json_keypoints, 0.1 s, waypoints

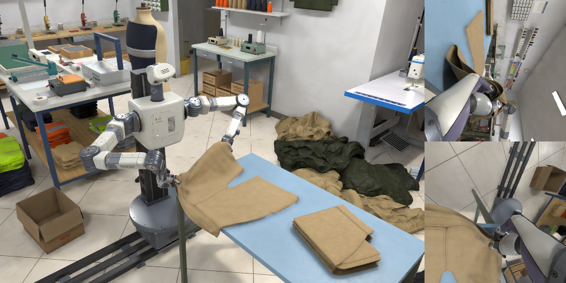R 523 -159 801, 3 87 -50, -50 -42 -76, 0, tips 16 41 126, 23 53 127, 4 49 125, -13 47 122, -28 49 110. L 413 178 854, 18 -79 58, -93 6 37, 0, tips 16 -40 125, 23 -53 126, 3 -45 125, -13 -47 121, -27 -49 109. Base. Camera 1723 -795 1725, -73 51 -46, 58 82 0
{"right": {"points": [519.3, -262.7, 861.2, 528.4, -154.6, 808.8, 518.5, -163.0, 793.6], "thumb": [15.7, 40.9, 125.5], "index": [22.9, 53.4, 126.6], "middle": [4.1, 48.9, 125.4], "ring": [-12.7, 47.2, 121.8], "little": [-28.0, 48.6, 109.5]}, "left": {"points": [390.9, 272.9, 784.1, 403.7, 178.6, 857.8, 422.3, 177.5, 850.5], "thumb": [16.2, -40.0, 124.9], "index": [23.0, -52.9, 126.4], "middle": [2.7, -45.3, 124.8], "ring": [-12.7, -47.3, 121.5], "little": [-27.5, -48.8, 109.2]}, "base": [0.0, 0.0, 0.000]}

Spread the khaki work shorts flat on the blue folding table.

{"right": {"points": [531.1, -260.0, 878.6, 548.1, -152.9, 826.2, 533.9, -158.8, 813.5], "thumb": [20.1, 80.0, 104.9], "index": [18.3, 29.3, 115.8], "middle": [4.9, 38.7, 120.4], "ring": [-12.6, 47.9, 121.8]}, "left": {"points": [412.8, 271.4, 813.3, 431.6, 186.0, 896.1, 449.9, 183.7, 887.0], "thumb": [19.6, -76.2, 105.6], "index": [18.8, -31.3, 116.6], "middle": [5.5, -37.3, 119.8], "ring": [-12.6, -47.6, 121.5], "little": [-27.5, -49.3, 109.1]}}
